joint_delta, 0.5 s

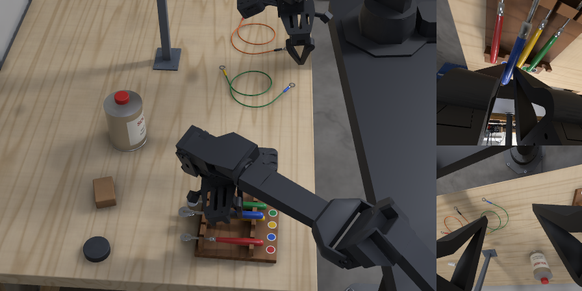R joints 45 4 96 2 84 47, 312 -210 200, -7 -3 -100, 3 100 -3, 66. L joints 38 57 33 15 107 -145, 441 105 88, -38 -2 -93, -8 -100 5, 12. Camera 480 810 1043, 0 -67 -74, -100 2 -2

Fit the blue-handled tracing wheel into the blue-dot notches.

L502501516492483474490
